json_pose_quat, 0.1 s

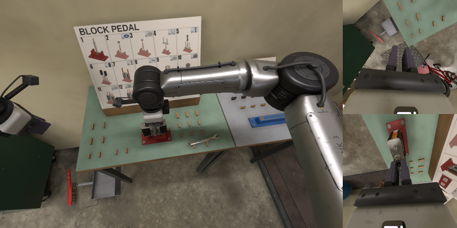R 469 10 150, 0 0 -100, 100 -3 0, 9. L 470 345 203, 13 -11 -98, -65 -76 0, 15. Base. Head -8 60. Camera 226 -10 605, 49 -7 -87, -14 -99 0
{"right": {"position": [0.469, 0.010, 0.150], "rotation": [0.001, -0.718, -0.696, 0.000], "gripper": 0.009}, "left": {"position": [0.470, 0.345, 0.203], "rotation": [0.031, 0.936, -0.342, 0.082], "gripper": 0.015}, "base": [0.000, 0.000, 0.000], "head": [-0.144, 1.049]}

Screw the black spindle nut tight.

{"right": {"position": [0.468, 0.011, 0.150], "rotation": [0.001, -0.778, -0.628, 0.000], "gripper": 0.000}, "left": {"position": [0.470, 0.346, 0.203]}}
